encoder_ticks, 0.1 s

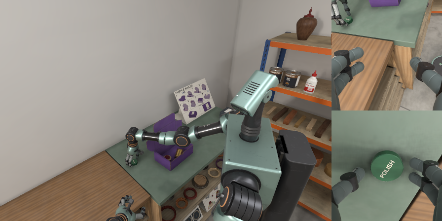R joints 57 -2 32 -3 -82 -76, 700 -217 24, 12 -2 -99, 21 98 0, 63, tips 0 -40 146, 12 40 147, -12 40 147. L joints 18 18 95 78 -98 0, 506 142 130, 3 -85 -53, -94 15 -30, 66, tips 0 42 146, 12 -40 146, -12 -41 147. Torso joints 754. Base. Camera 156 662 1008, 27 -81 -51, -95 -30 -4
2695,2020,2416,2016,1111,1184,63,0,-40,146,12,40,147,-12,40,147,2251,2257,3124,2932,928,2052,66,0,42,146,12,-40,146,-12,-41,147,754,0,0,2048

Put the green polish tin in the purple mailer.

2697,2021,2406,2016,1120,1184,54,0,-35,146,12,35,147,-12,35,147,2251,2257,3124,2932,928,2052,66,0,43,146,12,-41,146,-12,-41,146,754,0,0,2048
